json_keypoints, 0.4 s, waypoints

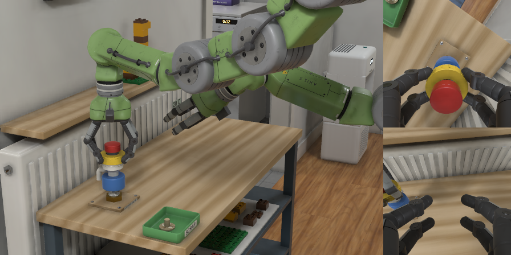R 509 -131 176, 79 -4 -62, -5 -100 0, 39, tips 18 -28 147, 18 28 147, -18 27 147, -18 -27 147. L 603 16 118, 1 0 -100, 83 55 0, 37, tips 19 26 145, 18 -27 145, -18 -28 145, -18 27 145. Base. Camera -230 1133 654, 46 -83 -32, -87 -49 0
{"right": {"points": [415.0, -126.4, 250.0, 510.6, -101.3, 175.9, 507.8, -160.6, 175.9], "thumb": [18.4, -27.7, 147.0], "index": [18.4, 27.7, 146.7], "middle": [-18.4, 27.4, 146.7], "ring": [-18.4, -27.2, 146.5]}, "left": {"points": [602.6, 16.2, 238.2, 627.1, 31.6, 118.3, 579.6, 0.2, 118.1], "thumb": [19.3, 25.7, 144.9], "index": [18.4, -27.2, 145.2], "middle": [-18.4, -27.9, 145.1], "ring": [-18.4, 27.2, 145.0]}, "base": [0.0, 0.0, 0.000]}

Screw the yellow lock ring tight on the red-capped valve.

{"right": {"points": [414.6, -126.8, 250.0, 510.3, -101.8, 175.9, 507.5, -160.8, 175.8], "thumb": [18.4, -27.5, 147.0], "index": [18.4, 27.1, 146.7], "middle": [-18.4, 27.1, 146.8], "ring": [-18.4, -27.6, 146.5]}, "left": {"points": [602.5, 14.9, 238.7, 623.5, 9.0, 118.8, 583.4, 21.5, 118.5], "thumb": [17.8, -15.2, 121.1], "index": [18.4, 28.8, 106.2], "middle": [-18.4, 29.3, 106.1], "ring": [-18.4, -28.6, 106.1]}}
